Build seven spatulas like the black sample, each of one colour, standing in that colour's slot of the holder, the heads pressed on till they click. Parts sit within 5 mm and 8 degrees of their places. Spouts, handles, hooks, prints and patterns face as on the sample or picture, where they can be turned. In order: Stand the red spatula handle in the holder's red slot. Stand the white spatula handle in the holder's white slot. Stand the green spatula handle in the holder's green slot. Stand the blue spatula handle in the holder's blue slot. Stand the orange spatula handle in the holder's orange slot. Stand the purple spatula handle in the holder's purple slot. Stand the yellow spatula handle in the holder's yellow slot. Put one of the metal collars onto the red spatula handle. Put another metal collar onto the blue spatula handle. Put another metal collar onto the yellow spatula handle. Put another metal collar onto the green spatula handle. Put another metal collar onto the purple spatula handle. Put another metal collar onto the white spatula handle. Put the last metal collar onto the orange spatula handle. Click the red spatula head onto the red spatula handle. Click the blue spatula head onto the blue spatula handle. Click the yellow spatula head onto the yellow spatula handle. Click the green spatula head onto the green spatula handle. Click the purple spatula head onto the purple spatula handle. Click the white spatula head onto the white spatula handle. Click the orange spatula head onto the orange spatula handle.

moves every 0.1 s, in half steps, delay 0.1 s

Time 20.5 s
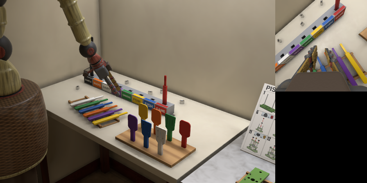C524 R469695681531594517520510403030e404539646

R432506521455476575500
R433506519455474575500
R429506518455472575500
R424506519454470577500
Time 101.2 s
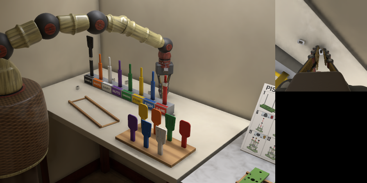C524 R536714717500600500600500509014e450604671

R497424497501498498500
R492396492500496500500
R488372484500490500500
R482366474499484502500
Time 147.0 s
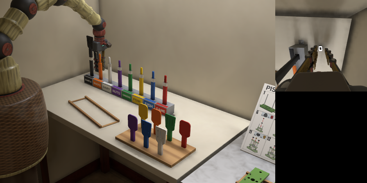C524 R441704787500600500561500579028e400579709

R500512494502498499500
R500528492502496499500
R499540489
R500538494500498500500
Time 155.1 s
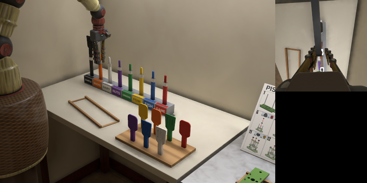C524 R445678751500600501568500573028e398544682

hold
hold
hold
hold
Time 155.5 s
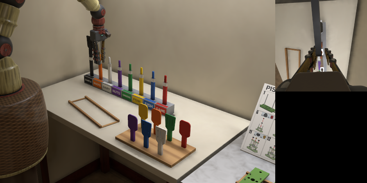C524 R446678751500600501568500573028e398544682

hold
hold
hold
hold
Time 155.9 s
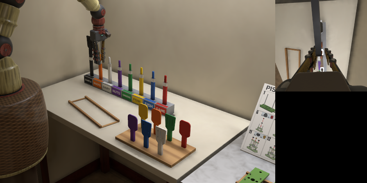C524 R445678751500600501568500573028e398544682

R501482496500500500497
R501460496
R501426496
R502404492
R515404475
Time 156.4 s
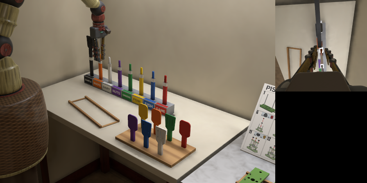C524 R446671750500600500568500573028e396541680

R530426452
R551462420
R567490398
R573510383
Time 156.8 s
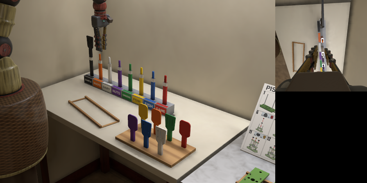C524 R453656739500600501568499574025e396532668

R574512381
R572512381
R574512381
R574512381
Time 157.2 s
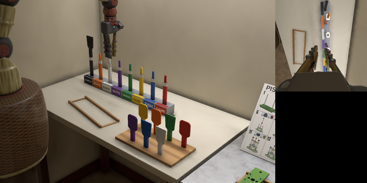C524 R468659715500600501568499573025e402531658

R574514381
R574514381
R574514381498500499500
R574512381
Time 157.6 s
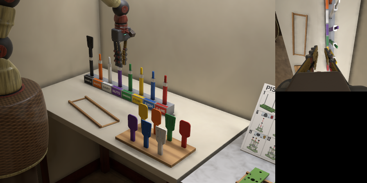C524 R481662694500600501568499573025e408532650

R574512381
R572514381
R571514383
R571514383
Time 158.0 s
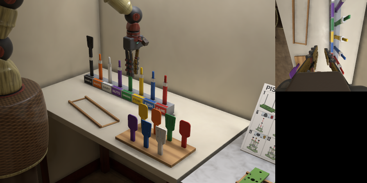C524 R499665667499600501568500573025e419536638

R573514383
R571514383
R571512383
R571512383
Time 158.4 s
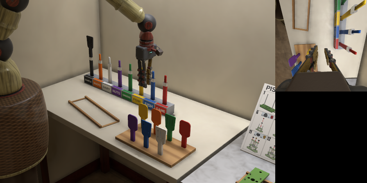C524 R514668643499600501568500573025e429542628

R573512383
R573512385498498499500
R573512385
R571514384
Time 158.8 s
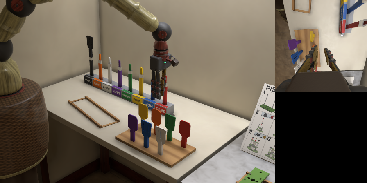C524 R527671621499600501567500574025e437549620

R571514384
R567512390
R560510400
R546506423
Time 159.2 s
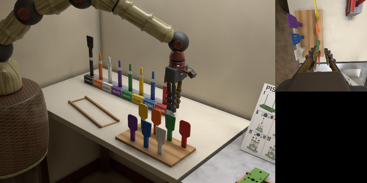C524 R542674598498600501567500574025e447563608

R531504448
R516500471
R508498488
R501498496
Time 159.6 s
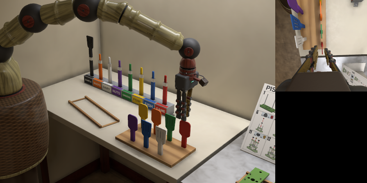C524 R550676585499600500567500574025e453572602

hold
R498496499501500498500
hold
hold
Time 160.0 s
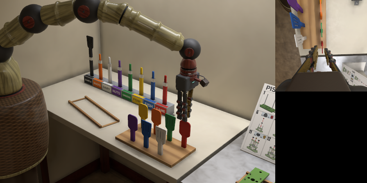C524 R550676585500600500567500574025e453573602

hold
hold
R496494501
R493494502
hold
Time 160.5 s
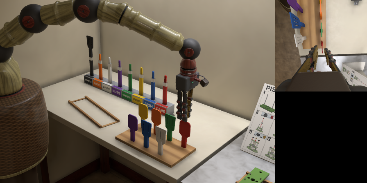C524 R550676585500600500567500574025e453572602

hold
hold
R501512502
R503528505
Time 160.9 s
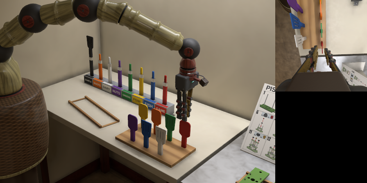C524 R550677585500600500567500574025e453573602

R503550505
R501560502
R496560501
R496546501
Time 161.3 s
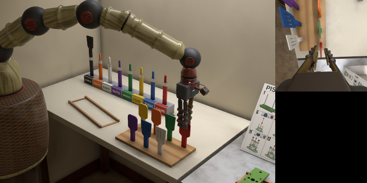C524 R551687586499600500567500574025e455578602

R496524499
R496510499
R496502499
hold
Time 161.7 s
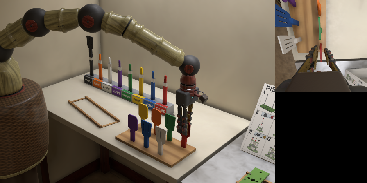C524 R551693586500600500567500574025e456582602

hold
R498496501500500500475
hold
hold
R496494499
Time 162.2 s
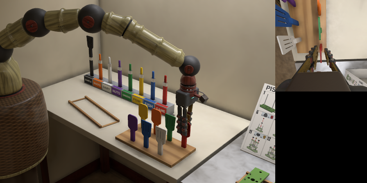C524 R551693586499600500567500574022e456582602

hold
hold
hold
hold
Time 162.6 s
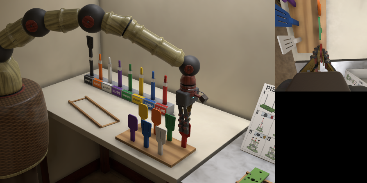C524 R551693586500600500567500574003e456582602

hold
hold
R496482501
R496464501
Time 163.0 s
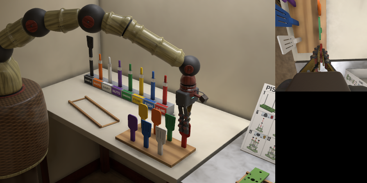C524 R551693586499600500567500574003e456582602

R496430507
R491408518
R485400548
R475412578
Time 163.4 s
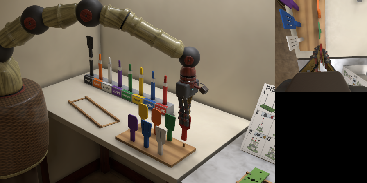C524 R551682587500600500567500574003e454575603

R468426601
R465436613
R463442614
R463444614
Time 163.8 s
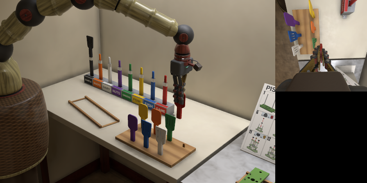C524 R544665609500600500567500574003e445558616

R463444614
R462444616
R462442616
R464442617501500502500
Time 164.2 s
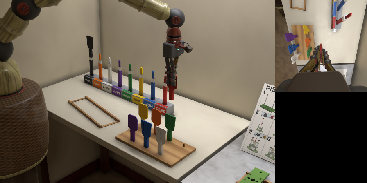C524 R537654633500600500567500574003e438549627

R462442616
R465444615
R469448608
R478458598
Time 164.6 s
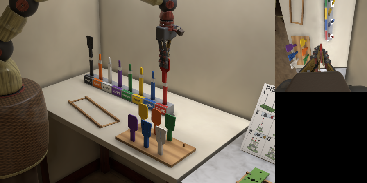C524 R531645654499600500567500574003e433544635

R494476575
R509490550
R512500526
R508498510
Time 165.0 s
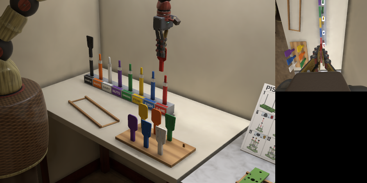C524 R530640671499600500567501574003e433545642

R499498502
hold
hold
hold
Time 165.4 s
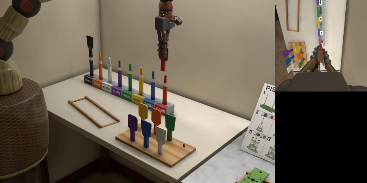C524 R531640672499600501567500574003e434547643

hold
R498496499
hold
hold
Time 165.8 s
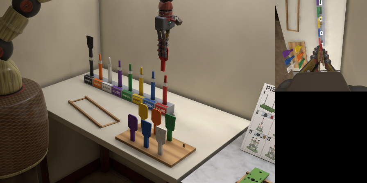C524 R531640672499600501567500574003e434547643

R497496497
hold
hold
hold
R502506499
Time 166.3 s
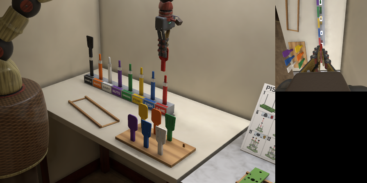C524 R532640672499600501567500574003e434547643

R510516494501498498500
R512524493501496498500
R510526494
R503526497
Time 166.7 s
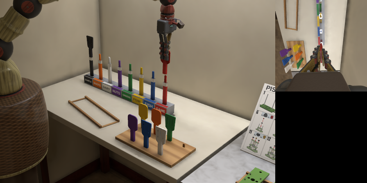C524 R534644671499600501566500575003e436549642

R498524499
R496524501
R496524501
R496526499
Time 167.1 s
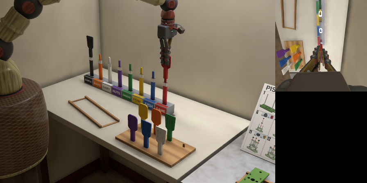C524 R535650671500600501566500575003e438551643

R496530499
R496534499
R496538499
R494532498
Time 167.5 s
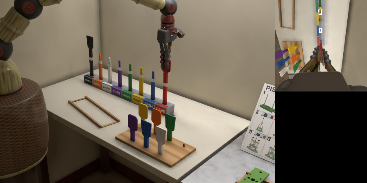C524 R535655671500600501566499575003e439553643

R494532498
hold
R494534498
hold
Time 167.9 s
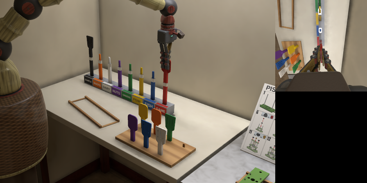C524 R535655671500600501566499575002e440554643

hold
R490524497
R490514497
R492506498
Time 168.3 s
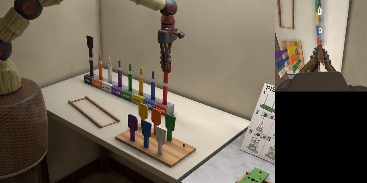C524 R535655671500600501566499575002e440555643

R492500498499500502520
R492498498
hold
hold
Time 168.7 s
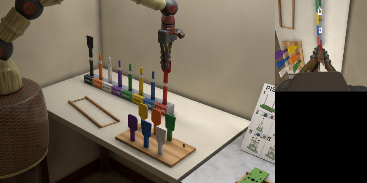C524 R535655671500600501566500575003e439554643

hold
hold
hold
hold
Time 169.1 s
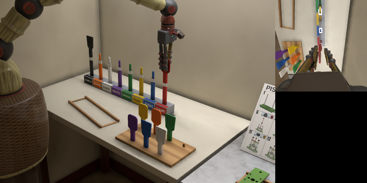C524 R535655671499600501566500575026e439553643

R496494499
R496482499
R496464499
R496430499
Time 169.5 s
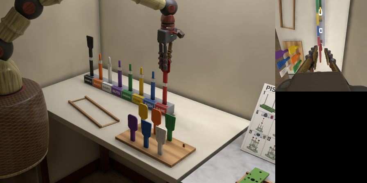C524 R535652671499600501566500575026e438552643

R497408497
R495404488
R490424475
R483464448
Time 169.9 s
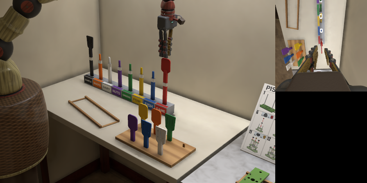C524 R534637669500600501566500575026e435548642

R476502421
R469536398
R466550389
R464558387
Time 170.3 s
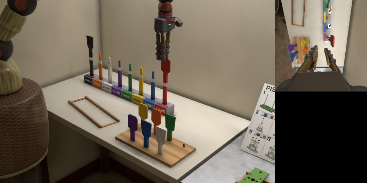C524 R529641649499600501566499575026e430541632

R464556387498502499500
R464558387
R464558387
R465556385
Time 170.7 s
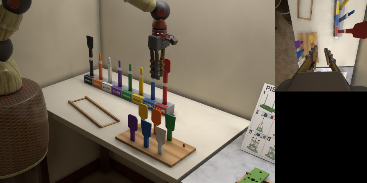C524 R522654626500600501567500575026e428539622

R465556385
R465556385
R464558387498502499500
R465554393
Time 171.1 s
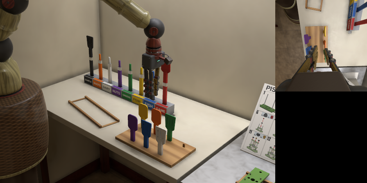C524 R515666602500600501567500574026e428541611

R470548405
R476534427
R482524452
R491510473
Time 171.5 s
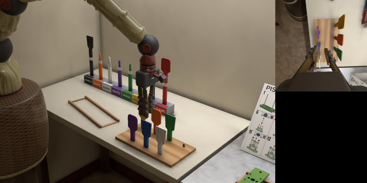C524 R511675586500600501567500574026e428544603

R493504486
hold
hold
hold
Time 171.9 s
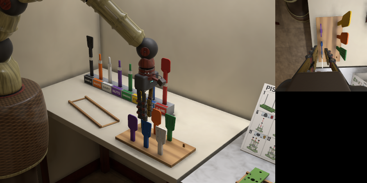C524 R510676585500600500567500574026e429544602

R500510500
R502528501
R500550500500502500500
R498562501
R496560501
